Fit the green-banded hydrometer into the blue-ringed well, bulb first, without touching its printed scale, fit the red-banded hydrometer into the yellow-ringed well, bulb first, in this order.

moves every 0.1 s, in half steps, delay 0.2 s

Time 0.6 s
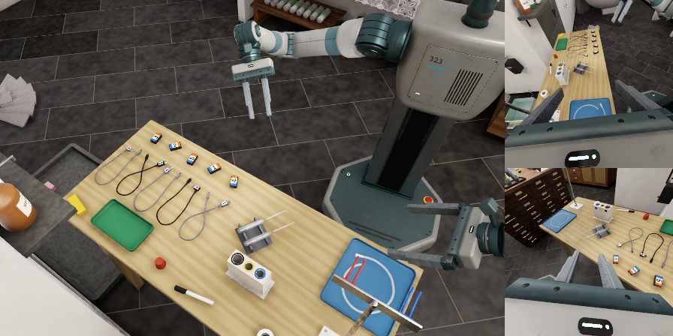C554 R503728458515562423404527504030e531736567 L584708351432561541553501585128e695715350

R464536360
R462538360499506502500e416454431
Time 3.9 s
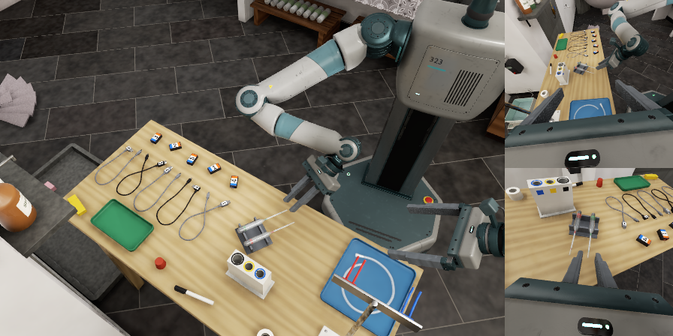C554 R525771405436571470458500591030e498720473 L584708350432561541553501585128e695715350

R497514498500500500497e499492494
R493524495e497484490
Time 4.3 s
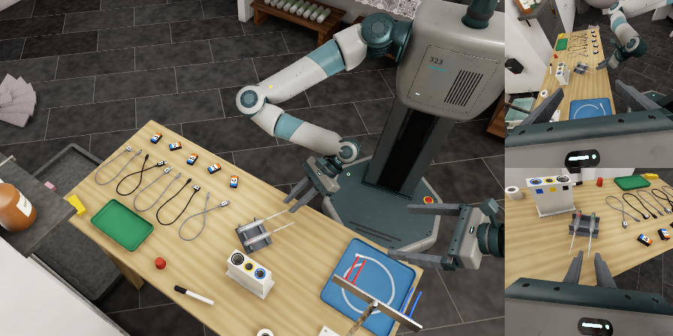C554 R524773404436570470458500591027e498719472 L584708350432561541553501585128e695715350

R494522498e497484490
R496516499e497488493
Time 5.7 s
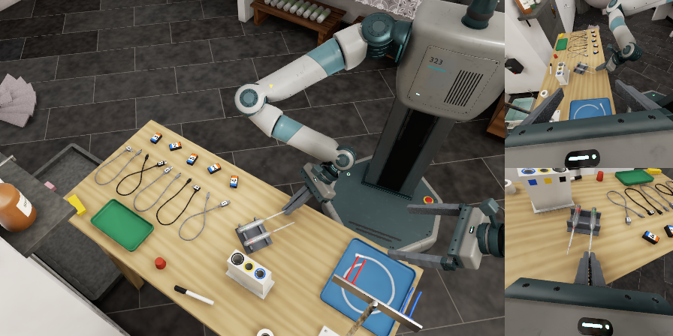C554 R522779404435571471459500591003e497715470 L584708350432561541553501585128e695715350

R502476501e493468485
R502466501e493460483
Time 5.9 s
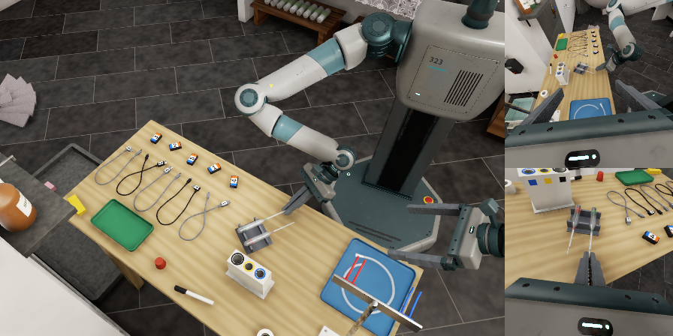C554 R522778404435570471459500591003e496713469 L584708350432561541553501585128e695715350

R502460501e492452480
R502460501e492450480
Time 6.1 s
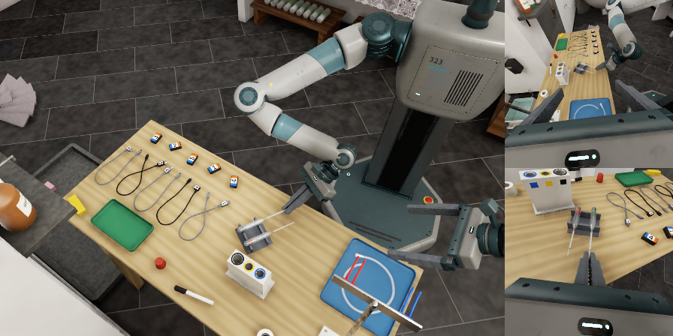C554 R522776404436571470458500591003e496710468 L584708350432561541553501585128e695715350

R503468502e494462484
R503478502
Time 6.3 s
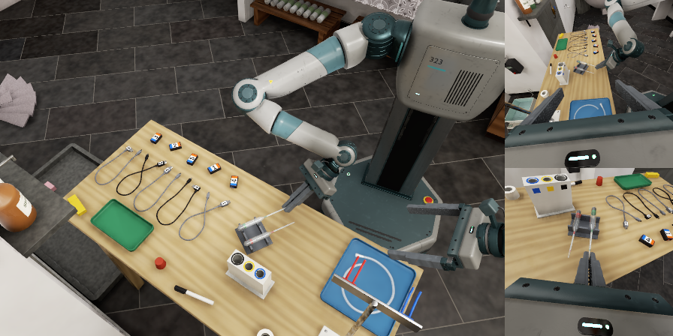C554 R522772403436571470459500591003e495705466 L584708350432561541553501585128e695715350

hold
hold
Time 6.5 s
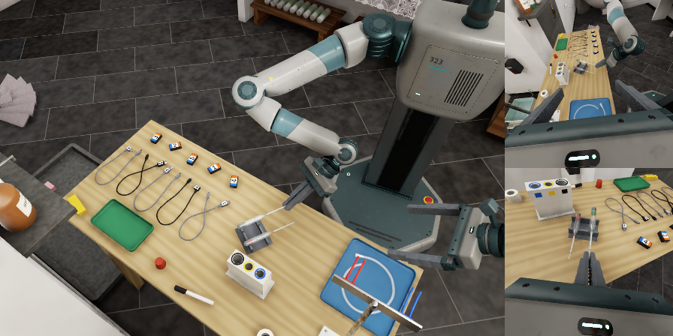C554 R522771404436571470459500591003e495704466 L584708350432561541553501585128e695715350

hold
hold
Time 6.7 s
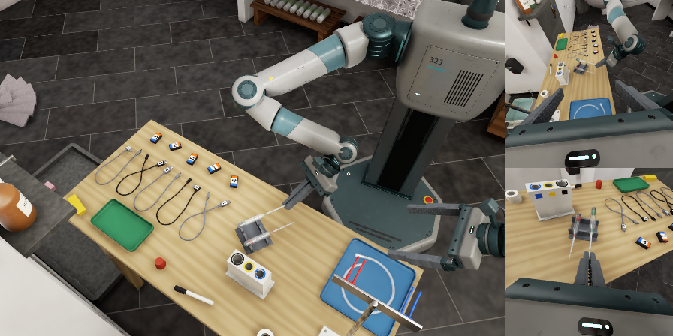C554 R522770404436571471459500591003e495703465 L584708350432561541553501585128e695715350

hold
hold
hold
R503496502
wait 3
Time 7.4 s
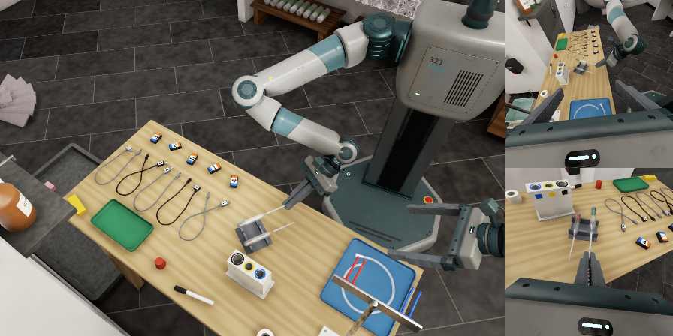C554 R522770404436571471459500591003e495703465 L584708350432561541553501585128e695715350

R497492493494502498500e497484498
R494484484486506492500e494472501
R489470470473512486500e487466515
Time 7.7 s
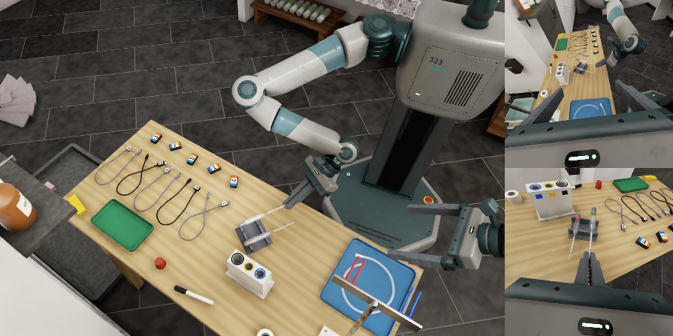C554 R522770404436571471459500591003e495702465 L584708350432561541553501585128e695715350

R486458458463518479500
R482442446453522469500
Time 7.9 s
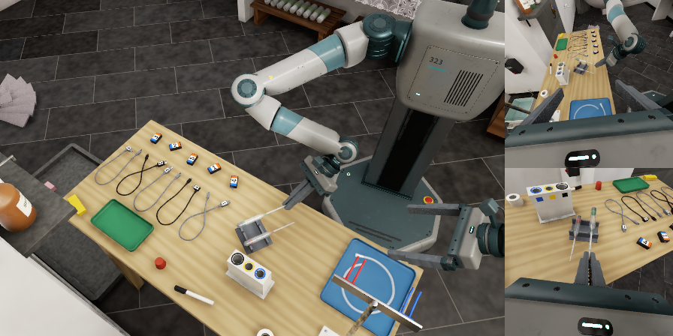C554 R522768402437571468461506592003e494699466 L584708350432561541553501585128e695715350

R479428436448526463500
R475416431444528458500
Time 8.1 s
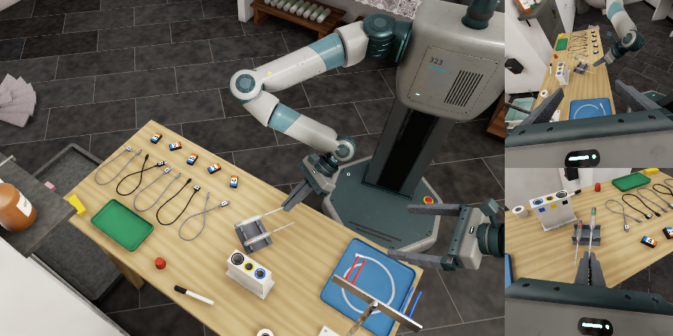C554 R520765398440571464467519593003e492697469 L584708350432561541553501585128e695715350

R476410429445530454500
R476404429449530451500
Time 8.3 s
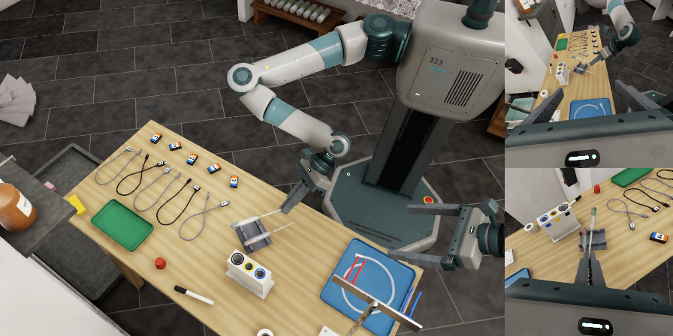C554 R519760393443572459475533591003e491696472 L584708350432561541553501585128e695715350

R478402431454530448500
R478400431456530444500
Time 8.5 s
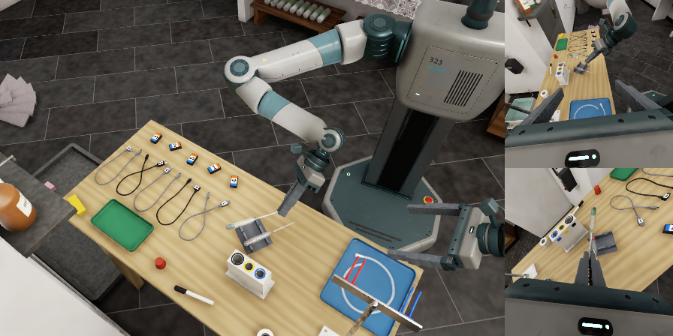C554 R516751386451571450494554584003e489693479 L584708351432561541553501585128e695715350

R478402431460528442500
R479404433462528439500e495478521
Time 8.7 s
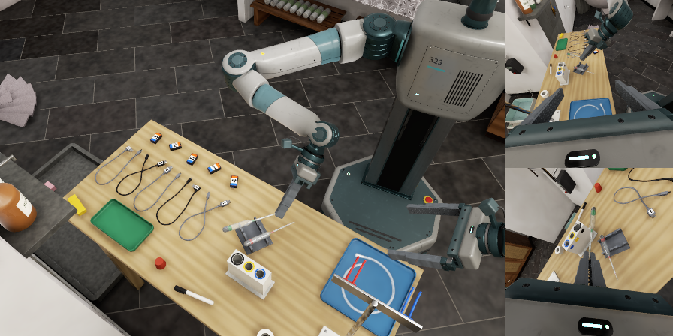C554 R514742379457572445511565576003e488691483 L584708350432561541553501585128e695715350

R479408433466530437500e498480506
R480412432470530435500e500482497
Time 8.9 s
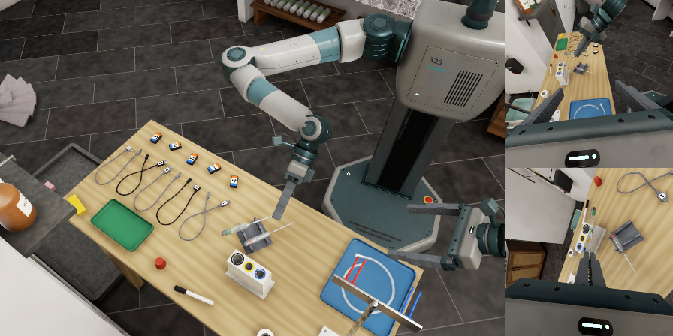C554 R511734373465572440530569566003e487689485 L584708350432561541553501585128e695715350

R480420432476530434500
R480430432481530430500
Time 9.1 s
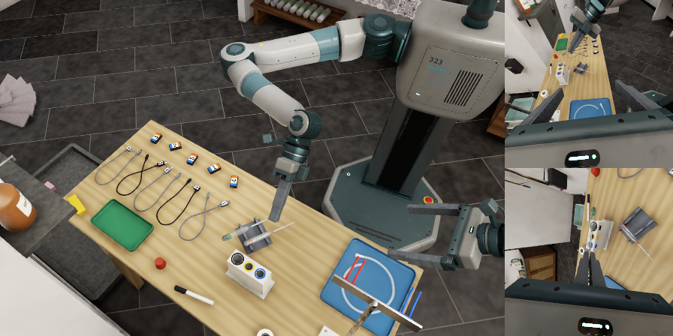C554 R509726367474572435549568555003e487687485 L584708351432561541553501585128e695715350

R480440432485532431500e508514461
R481454437490530434500e514544449
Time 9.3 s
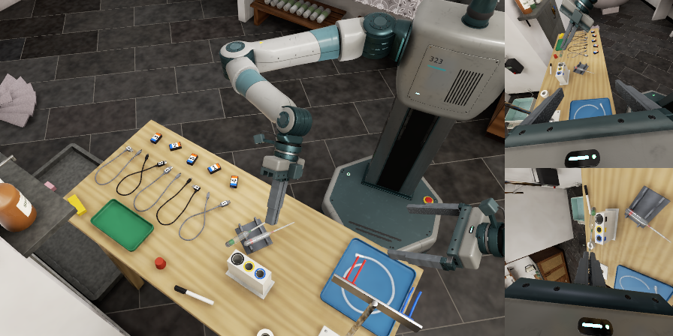C554 R508721362480572433563562547003e487687485 L584708351432561541553501585128e695714350

R484468442493526441500e526584432
R484482450496524446500e540610416
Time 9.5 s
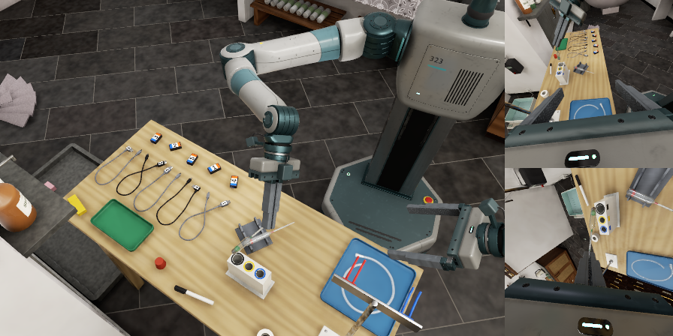C554 R505715355492572431582544536003e488689479 L584708351432561541553501585128e695715350

R484494454500524448500e552616409
R486504461502522455500e557602408
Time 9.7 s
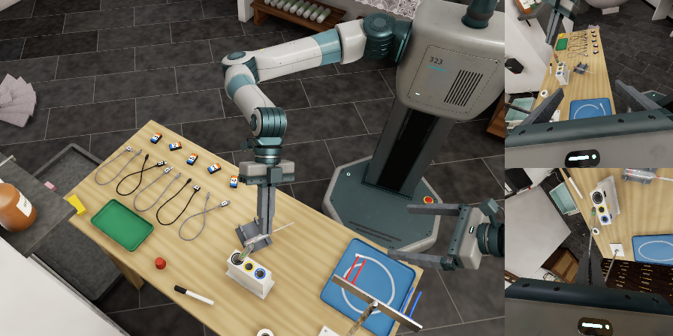C554 R503712350500571430591529529003e491698473 L584708350432561541552501585128e695715350

R491510471504516466500e551574424
R497508483502510480500e538548446
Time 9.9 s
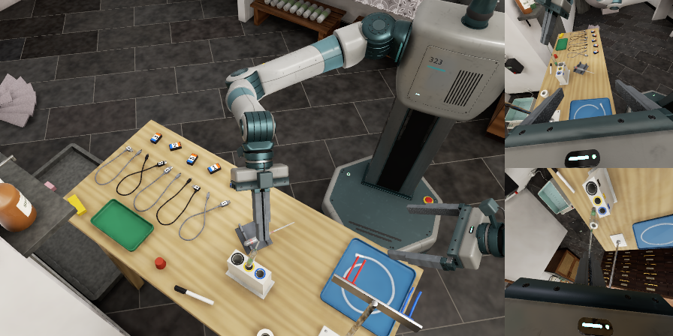C554 R502711346505571430596517524003e493703469 L584708350432561541552501585128e695715350

R500504493501506491500
hold
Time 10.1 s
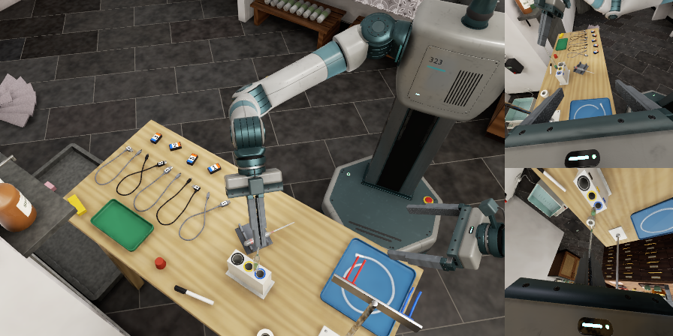C554 R501713343511571430598503518003e499712460 L584708350432561541553501585128e695715350

hold
hold
